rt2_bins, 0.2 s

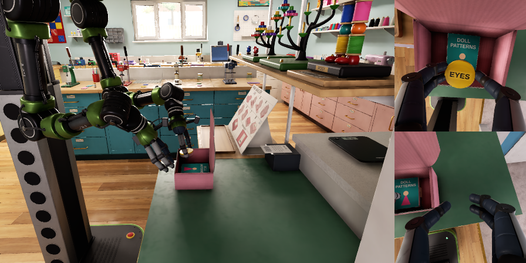R 446 -293 152, 56 -14 -82, -9 -99 11, 34, tips 0 -26 145, 12 25 146, -12 25 146. L 500 -107 104, 24 -1 -97, -2 -100 0, 48, tips 0 33 145, 12 -31 147, -12 -32 146. Base. Camera 519 -978 514, 3 94 -35, 100 -3 -1

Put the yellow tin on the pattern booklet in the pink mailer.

0 128 128 128 128 128 128 186 128 128 128 128 128 128 128 128 128 132 127 124 129 132 128 188 128 128 128 128 128 128 128 128 128 128 128 128
